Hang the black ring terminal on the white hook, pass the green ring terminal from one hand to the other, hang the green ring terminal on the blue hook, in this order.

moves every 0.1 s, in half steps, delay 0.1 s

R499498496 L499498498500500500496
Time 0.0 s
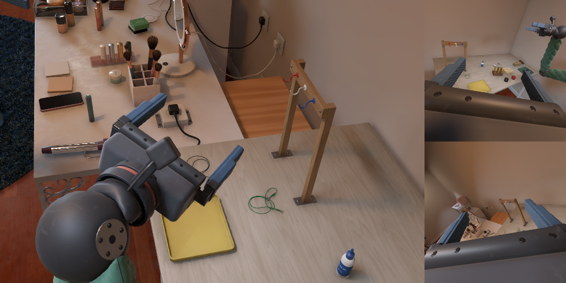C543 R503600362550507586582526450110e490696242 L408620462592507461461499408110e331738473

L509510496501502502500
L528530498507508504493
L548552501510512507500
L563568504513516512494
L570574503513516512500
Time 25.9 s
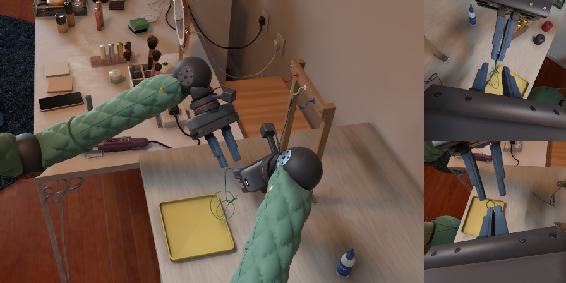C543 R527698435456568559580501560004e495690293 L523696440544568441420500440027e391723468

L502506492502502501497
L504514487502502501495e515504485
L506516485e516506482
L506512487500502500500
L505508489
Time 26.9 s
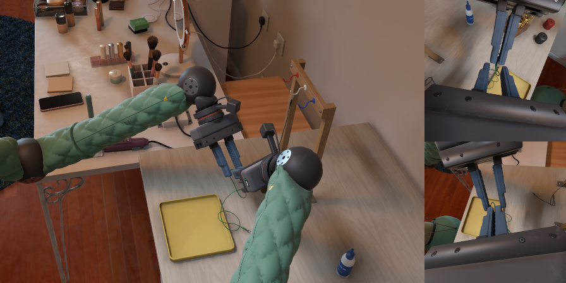C543 R527698435456568559580500560004e495690293 L525701437543568441419500441022e392725466

hold
hold
hold
hold
hold
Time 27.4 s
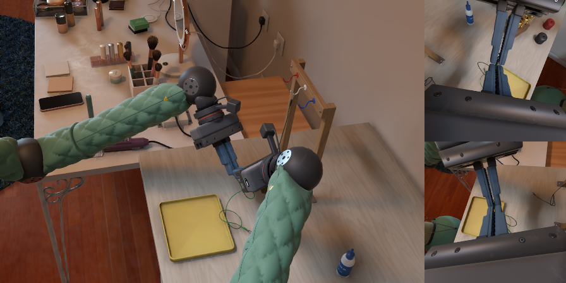C543 R527698435456568559580501560004e495690293 L525701437543568441419500441003e392725466

hold
hold
hold
hold
R499498498501500498520
hold
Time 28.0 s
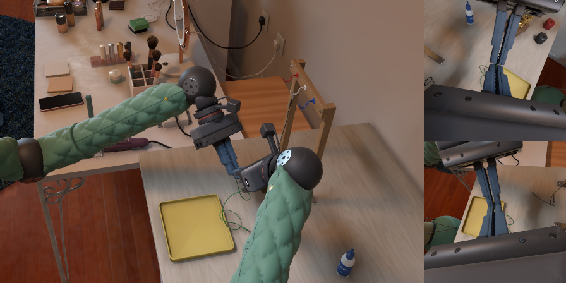C543 R527698435456568559580501560004e495690293 L525701437543568441419500441003e392725466

hold
R499496498
R499494496
R505486489
R512476479 L498494499
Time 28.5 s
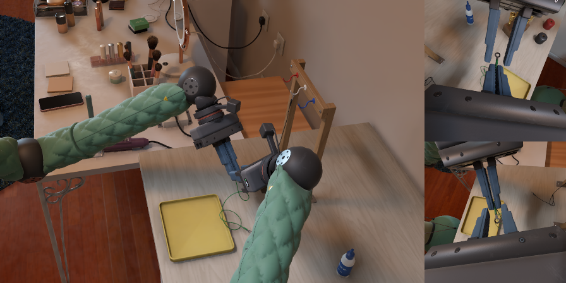C543 R527697435456568559580500560024e495690293 L525700437543568441419500441003e392725466

R519468470 L493488504
R519466462500500500503 L490478512500498500500
R520466445 L494468521501488498500
R521472427499500502504 L501460525500478494500
R521480412 L508458523497470489500
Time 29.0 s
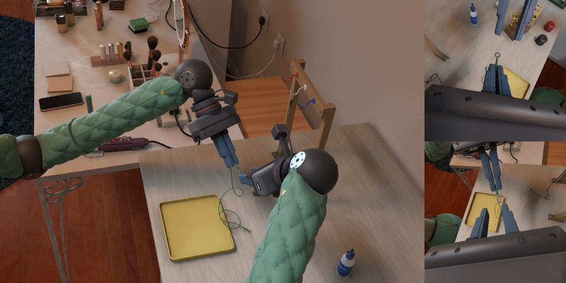C543 R532690425456568559580500560028e497687287 L524696441546568443422500437003e391724467

R519486405e499510444 L516458523498466487500e500512485
R518490401 L518456524498464487500e505514483
R518492401 L518456524498462487500
R517490403 L518458526498462487500
R517488405500498500503 L517456528496462486500
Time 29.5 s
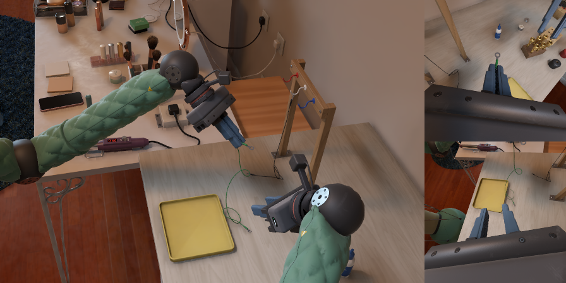C543 R537688401456568559580500560028e497689268 L529686448569560460446506416003e389726466

R512492420 L515456527496462486500
R509492440 L515456527498462487500e516510473
R504494470 L517456528498462487500
L519460528498464487500
R498498499 L523464529498466487500
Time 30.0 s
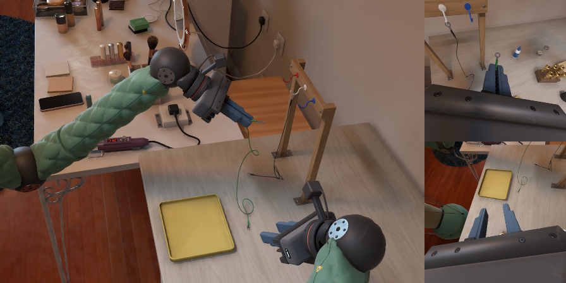C543 R540686386456568559580500560031e496689254 L533675455585551484477507403003e391729462

L530470525499470489500
L542478520498478491500
L549486518499486496500e546486476
L546492513501492498500
L535496510501494498500
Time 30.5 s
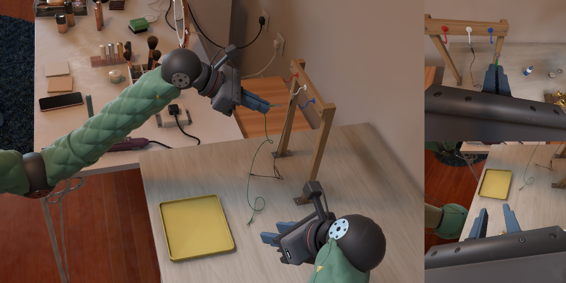C543 R540687386455568558580501560031e496689254 L544670461590544500497506400003e398728456

L515498504
R496496499
hold
hold
hold
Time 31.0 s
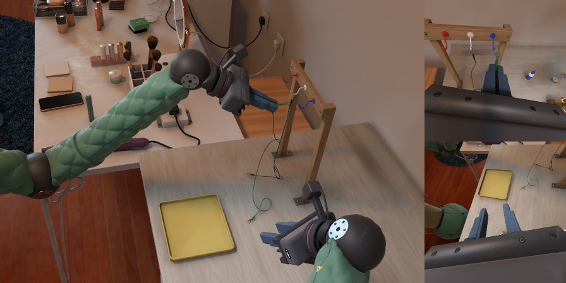C543 R540686386455568558580500560031e496689254 L547670462590544502499507400003e401727455

hold
hold
R498496499
hold
hold
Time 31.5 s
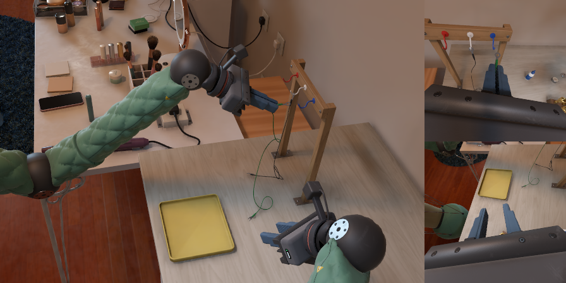C543 R540687386455568558580501560031e496689254 L547670462590544502499507400003e401727455

hold
L506496502
L513496504
L521496506501500498500
L523496507
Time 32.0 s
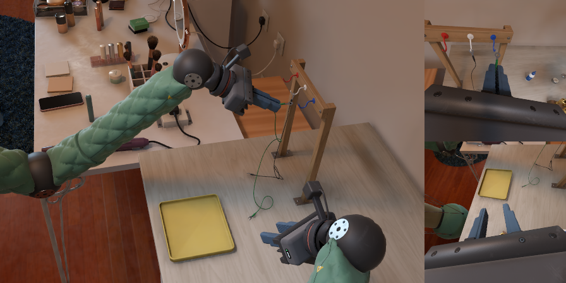C543 R540686386455568558580501560031e496689254 L549670462590544502499507400003e402726455

L519500505499500496500
L512502503500500494500
L506506502502500492500
L505506504502500492500
L504508501502500494500
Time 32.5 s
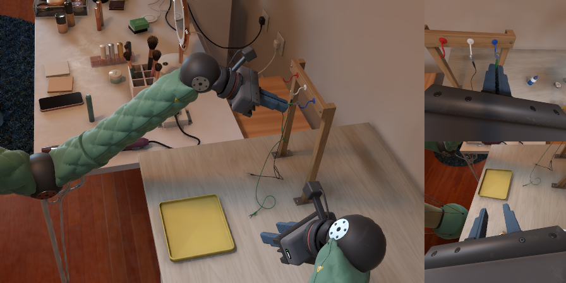C543 R540686386455568558580501560031e496689254 L554672464592540502499507400003e404726454

L504506501502500494500
L504506501502500494500
L504508501502500494500
L504506501502500492500
L504506501503500488500e501512484
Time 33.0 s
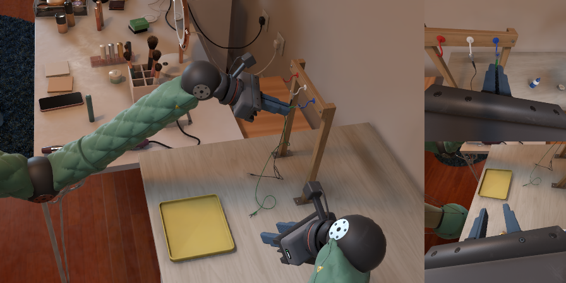C543 R540687386455568558580501560031e496689254 L555674464594535503500509400003e402728453

L502502501501500488500
L502500501500500492500
L500498500501500496500
hold
hold
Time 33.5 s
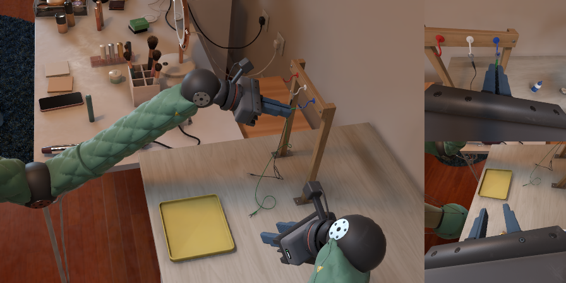C543 R540686386455568558580501560031e496689254 L557676464596528503500510401003e400731450

hold
hold
hold
hold
L498496499500500500519
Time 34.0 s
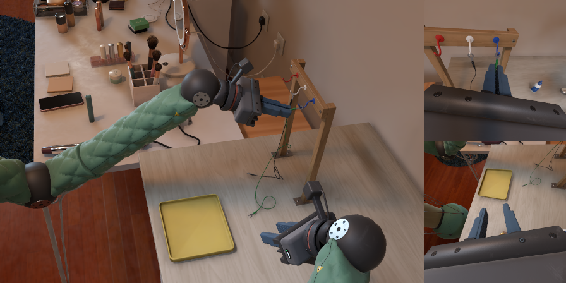C543 R540687386455568558580501560031e496689254 L556676464596528503500510401003e400731450

hold
hold
hold
hold
L488496499
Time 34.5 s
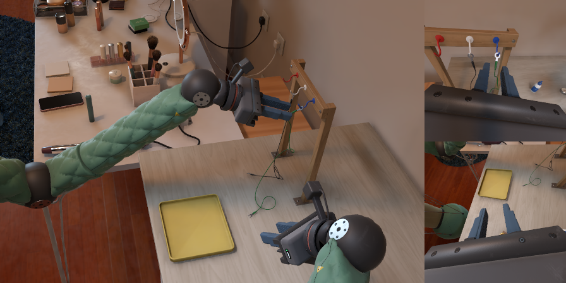C543 R540687386455568558580501560031e496689254 L557676464596529503500510401022e400731450

L473494499
L457492498
L445492497499502504504
L434496492496502513500
L423502486492502527507
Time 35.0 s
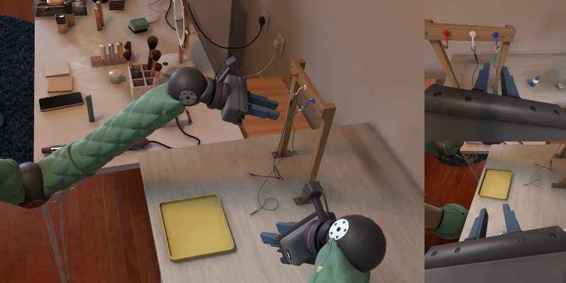C543 R540686386455568558580500560031e496689254 L547675464595531502499510400027e395733452

L421506479492504535500e490488526
L419504479491504539500e496482528
L425504479492504537500e501480525
L436502484493504531500e502482521
L460502488495502519500e505488512
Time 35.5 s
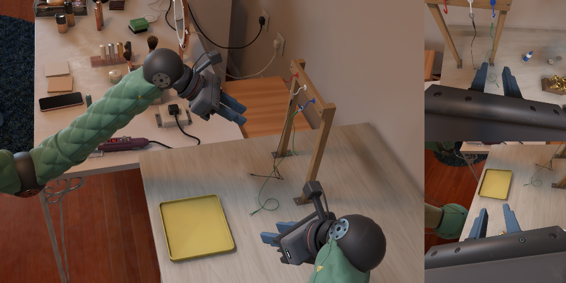C543 R540686386455568558580501560031e496689254 L528677459582557497495502400029e391731459

L483498495
hold
hold
hold
hold
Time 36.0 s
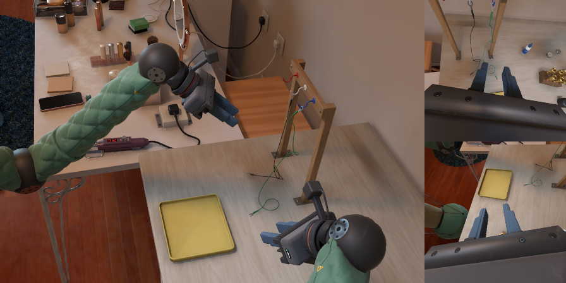C543 R540687386455568558580501560031e496689254 L525677458579561496495500400029e390730461

hold
hold
hold
hold
hold
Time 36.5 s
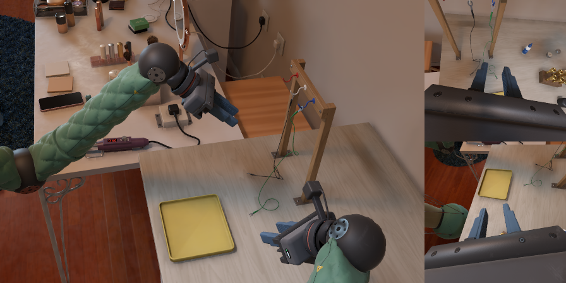C543 R540686386455568558580501560031e496689254 L525677458579561496495500400029e390730461

done
